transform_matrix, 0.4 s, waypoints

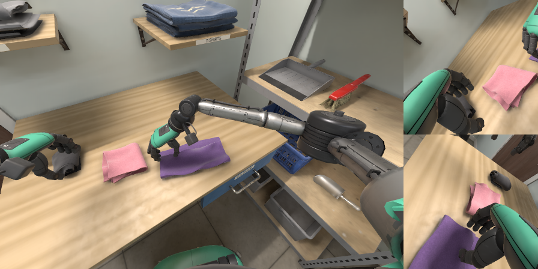R 457 31 855, 0 -3 -100, -1 100 -3, 44, tips 15 17 124, 21 76 126, 4 76 125, -13 76 122, -28 79 109. L 410 280 964, 15 -2 -99, -98 16 -15, 56, tips 15 -11 124, 21 -83 125, 4 -82 125, -13 -83 122, -28 -86 110. Base. Head -12 42. Camera 125 -17 1319, 65 -16 -74, -21 -98 2
right matrix: -1.000 -0.010 0.001 0.457 -0.010 0.999 -0.034 0.031 0.000 -0.034 -0.999 0.855; gripper: 0.044; thumb: 0.015 0.017 0.124; index: 0.021 0.076 0.126; middle: 0.004 0.076 0.125; ring: -0.013 0.076 0.122; little: -0.028 0.079 0.109
left matrix: -0.163 -0.976 0.146 0.410 -0.987 0.161 -0.025 0.280 0.001 -0.148 -0.989 0.964; gripper: 0.056; thumb: 0.015 -0.011 0.124; index: 0.021 -0.083 0.125; middle: 0.004 -0.082 0.125; ring: -0.013 -0.083 0.122; little: -0.028 -0.086 0.110
base: 0.000 0.000 0.000
head: -0.211 0.734

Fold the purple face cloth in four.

right matrix: -1.000 -0.027 0.003 0.448 -0.027 0.999 -0.036 0.045 -0.002 -0.036 -0.999 0.825; index: 0.021 0.077 0.126; middle: 0.004 0.077 0.125; ring: -0.012 0.077 0.122
left matrix: -0.162 -0.976 0.144 0.408 -0.987 0.161 -0.024 0.281 0.000 -0.146 -0.989 0.964; index: 0.021 -0.082 0.125; middle: 0.004 -0.082 0.126; little: -0.028 -0.085 0.110
head: -0.212 0.734
